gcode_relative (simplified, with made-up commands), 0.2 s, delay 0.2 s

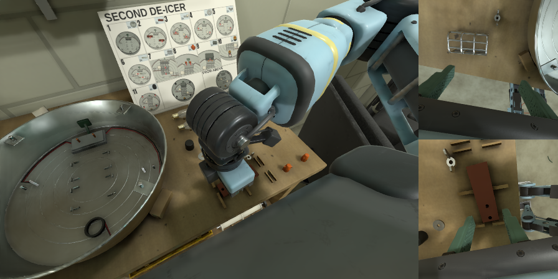R 328 -142 45, 1 -14 -99, -100 -7 0, 48. L 342 412 149, 0 -1 -100, 0 -100 1, 110. Base. Head -26 52. Camera 193 -33 413, 56 -27 -78, -43 -90 0

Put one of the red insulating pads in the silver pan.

T1 G91 G1 X0.2 Y-0.1 Z-8.1
